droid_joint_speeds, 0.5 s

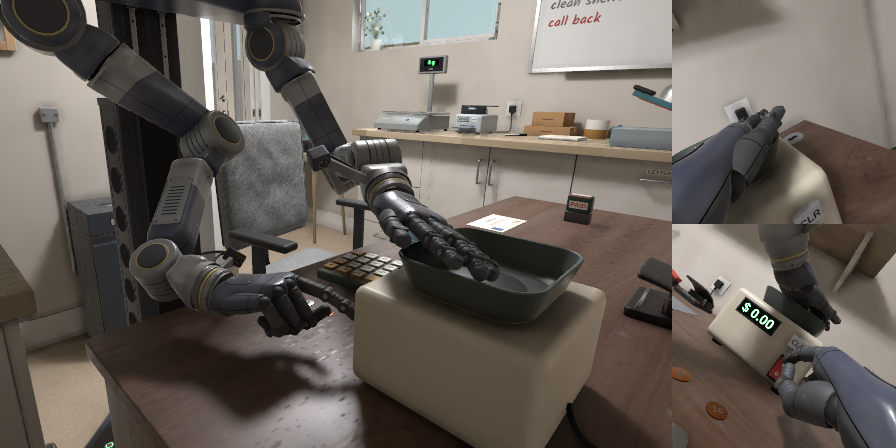R joints -73 48 131 85 55 -65 -123, 517 -72 747, 66 27 -70, 65 26 71, 0, tips 33 78 95, 29 110 121, 6 40 64, -10 38 59, -22 38 54. L joints 19 35 -57 77 25 -31 25, 616 -40 837, 29 -46 -84, -87 24 -44, 30, tips 56 -104 74, 27 -145 95, 5 -153 102, -18 -145 97, -40 -124 84. Torso joints 532. Camera 856 -387 1037, -67 69 -28, 71 70 2

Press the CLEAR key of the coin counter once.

[-0.04, 0.04, 0.00, 0.10, -0.03, -0.01, 0.06, 1.00, 0.000, 0.000, 0.000, 0.000, 0.000, 0.000, 0.000, 0.000, 0.000, 0.000, 0.000, 0.000, 0.000, 0.000, 0.000, 0.00, 0.00, 0.00, 0.00, 0.00, 0.00, 0.00, 0.69, 0.000, 0.000, 0.000, 0.000, 0.000, 0.000, 0.000, 0.000, 0.000, 0.000, 0.000, 0.000, 0.000, 0.000, 0.000, 0.000]
